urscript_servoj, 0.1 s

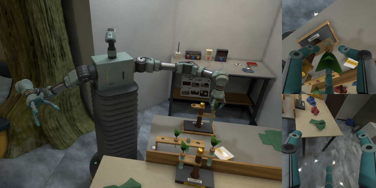R joints -38 46 83 122 -101 94 -141, 287 -504 355, 83 33 -45, 34 -94 -6, 142, tips 0 -82 147, 71 41 147, -71 41 147. L joints 80 67 -72 56 -136 117 4, 477 623 220, 1 -3 -100, 57 82 -2, 56, tips 0 36 146, 31 -18 147, -31 -18 146. Torso joints 453. Base. Camera 1378 -423 1058, -78 38 -50, 43 90 2
servoj([-0.6660, 0.8036, 1.4405, 2.1370, -1.7585, 1.6437, -2.4580]) # right
rq_move(0) # right
set_thumb([0.000, -0.082, 0.147]) # right
set_index([0.071, 0.041, 0.147]) # right
set_middle([-0.071, 0.041, 0.147]) # right
servoj([1.3932, 1.1693, -1.2504, 0.9713, -2.3687, 2.0381, 0.0656]) # left
rq_move(155) # left
set_thumb([0.000, 0.036, 0.146]) # left
set_index([0.031, -0.018, 0.147]) # left
set_middle([-0.031, -0.018, 0.146]) # left
set_torso([0.453])
set_base([0.000, 0.000, 0.0000])

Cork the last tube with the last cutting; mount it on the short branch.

servoj([1.5472, 1.1642, -1.3194, 0.9617, -2.4471, 2.1827, -0.0164]) # left
rq_move(154) # left
set_index([0.032, -0.018, 0.146]) # left
set_middle([-0.032, -0.018, 0.146]) # left
